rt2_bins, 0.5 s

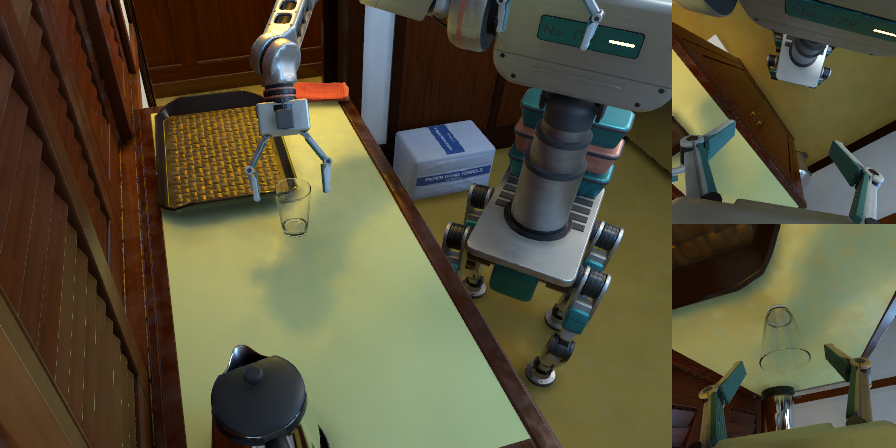R 706 -407 102, 44 37 -82, -64 77 0, 126. L 336 -66 350, 0 0 -100, 0 100 0, 144. Camera 1461 105 834, -65 -36 -67, -48 88 0

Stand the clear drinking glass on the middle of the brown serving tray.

0 128 128 121 128 128 128 32 128 128 128 128 128 128 0
